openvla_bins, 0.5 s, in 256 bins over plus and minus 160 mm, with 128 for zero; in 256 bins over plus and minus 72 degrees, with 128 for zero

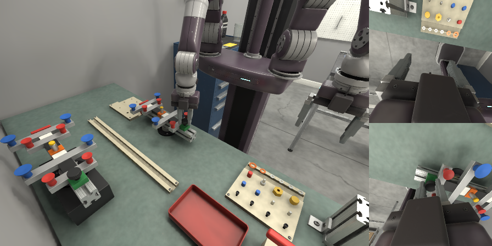R 2 -10 658, -2 79 61, -98 -14 14, 26. L 373 16 458, -2 80 61, -75 -41 51, 94. Base. Camera 501, 3 -79 -61

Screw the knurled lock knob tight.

128 128 128 125 206 189 0 128 128 128 128 128 128 255 128 128 128
